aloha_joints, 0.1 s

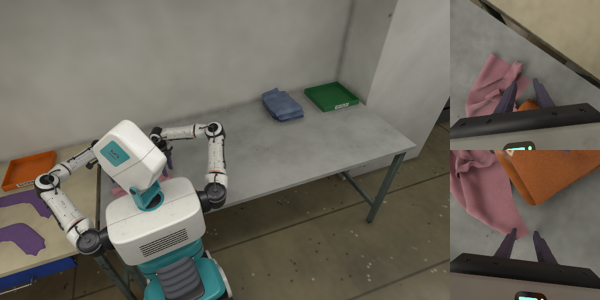R joints 108 27 -106 90 -73 83 15, 490 -114 831, 0 0 -100, 70 -71 0, 46. L joints 112 26 -115 79 112 -80 -8, 536 158 831, 0 0 -100, 82 57 0, 44. Torso joints 212. Base. Camera -654 -53 1936, 70 -25 -67, -40 -91 -8
[1.952, 0.452, -2.008, 1.382, 1.956, -1.392, -0.148, 0.35, 1.891, 0.464, -1.851, 1.566, -1.281, 1.446, 0.268, 0.36, 0.212, 0.000, 0.000, 0.000]

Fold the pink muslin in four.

[1.931, 0.457, -2.013, 1.389, 1.940, -1.373, -0.145, 0.35, 1.871, 0.462, -1.859, 1.565, -1.298, 1.427, 0.269, 0.34, 0.212, 0.000, 0.000, 0.000]
